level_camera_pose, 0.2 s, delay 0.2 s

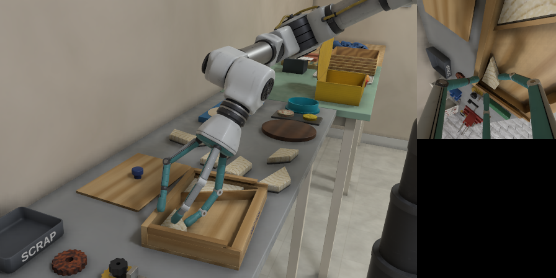R -47 412 645, -47 77 -42, 84 25 -48, 51, tips 0 -27 200, 33 19 200, -27 15 199. Base. Camera 463, 2 37 93, 100 -4 0
R488603411453577458584525452051t500500500i500500500m500500500 B500500500

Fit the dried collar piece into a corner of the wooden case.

R486603410453577458584525452051i499500500
